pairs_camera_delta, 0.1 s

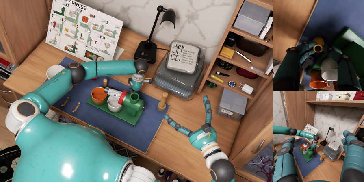R 173 64 1080, -38 -76 53, 92 -39 10, 126, tips 0 -75 146, 12 74 147, -12 74 147. L -16 14 1644, -15 54 83, 5 84 -53, 16, tips 0 18 145, 12 -15 146, -12 -15 147. Base. Camera 1442, 8 -54 -84

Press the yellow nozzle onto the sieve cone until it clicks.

R: position x=+0 y=+0 z=+0 | L: position x=+1 y=-3 z=-5 rotation rx=-0.2 ry=+0.2 rz=-0.2 grip=-15 thumb thumb_x=+0 thumb_y=-25 thumb_z=-13 index index_x=+0 index_y=+18 index_z=-8 middle middle_x=+0 middle_y=+20 middle_z=-9 | base forward=+0 left=+0 turn_left=+0.0
